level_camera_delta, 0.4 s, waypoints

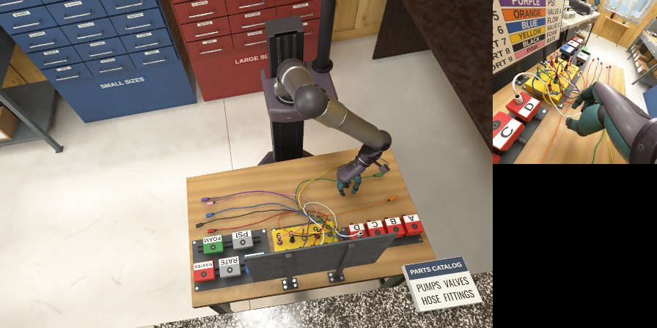R 248 1238 572, 6 94 -32, -98 -1 -20, 11, tips 15 28 125, 15 66 126, 7 43 74, -10 40 66, -21 39 59. Base. Camera 1408, -10 86 50, 99 12 0

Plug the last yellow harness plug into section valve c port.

R522514576542563496499t500500500i500500500m500500500r500500500l500500500 B500500500
